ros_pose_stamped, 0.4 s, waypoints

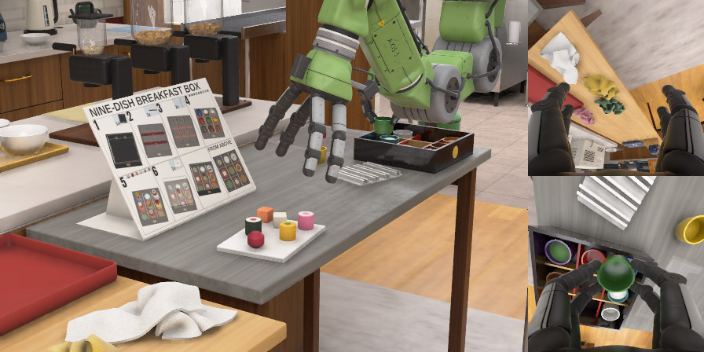R 349 -533 122, 0 1 -100, 100 -2 0, 40, tips 19 -28 147, 18 28 147, -18 28 147, -18 -28 147. L 254 632 322, 27 26 -93, -69 72 0, 126, tips 18 74 147, 18 -74 147, -18 -74 147, -18 74 147. Base. Camera -78 1765 642, 30 -91 -28, -95 -32 0
right_pose: {position: {x: 0.3489, y: -0.5333, z: 0.1222}, orientation: {x: -0.714, y: -0.700, z: -0.003, w: 0.001}}
right_gripper: {position: 0.0400}
right_thumb: {thumb_x: 0.0189, thumb_y: -0.0277, thumb_z: 0.1468}
right_index: {index_x: 0.0184, index_y: 0.0283, index_z: 0.1466}
right_middle: {middle_x: -0.0184, middle_y: 0.0279, middle_z: 0.1467}
right_ring: {ring_x: -0.0184, ring_y: -0.0281, ring_z: 0.1467}
left_pose: {position: {x: 0.2545, y: 0.6324, z: 0.3223}, orientation: {x: -0.368, y: 0.910, z: 0.070, w: 0.178}}
left_gripper: {position: 0.1261}
left_thumb: {thumb_x: 0.0184, thumb_y: 0.0740, thumb_z: 0.1466}
left_index: {index_x: 0.0184, index_y: -0.0741, index_z: 0.1465}
left_middle: {middle_x: -0.0184, middle_y: -0.0741, middle_z: 0.1465}
left_ring: {ring_x: -0.0184, ring_y: 0.0741, ring_z: 0.1465}
base: {forward: 0.0000, left: 0.0000, turn_left: 0.000}

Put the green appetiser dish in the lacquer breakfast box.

right_pose: {position: {x: 0.2788, y: -0.6078, z: 0.1155}, orientation: {x: -0.804, y: -0.594, z: -0.001, w: -0.001}}
right_gripper: {position: 0.0252}
right_thumb: {thumb_x: 0.0187, thumb_y: -0.0218, thumb_z: 0.1455}
right_index: {index_x: 0.0184, index_y: 0.0202, index_z: 0.1450}
right_middle: {middle_x: -0.0184, middle_y: 0.0199, middle_z: 0.1449}
right_ring: {ring_x: -0.0184, ring_y: -0.0199, ring_z: 0.1449}
left_pose: {position: {x: 0.2541, y: 0.6320, z: 0.3226}, orientation: {x: -0.368, y: 0.910, z: 0.071, w: 0.178}}
base: {forward: 0.0000, left: -0.0001, turn_left: 0.000}
